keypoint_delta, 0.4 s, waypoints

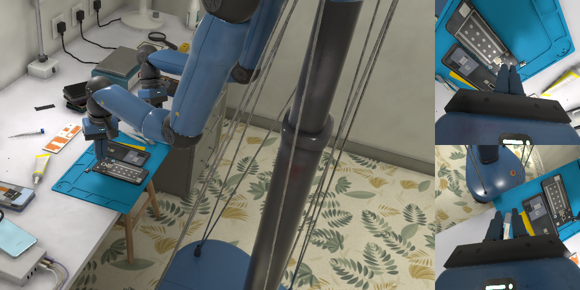R -80 915 1324, 22 88 -42, -52 -26 -81, 22. L -231 930 1165, 0 100 0, -92 0 -38, 6. Base. Camera 989, 8 59 80, 99 -13 0

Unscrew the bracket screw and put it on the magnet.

L509501504507499519494499482 B500500500
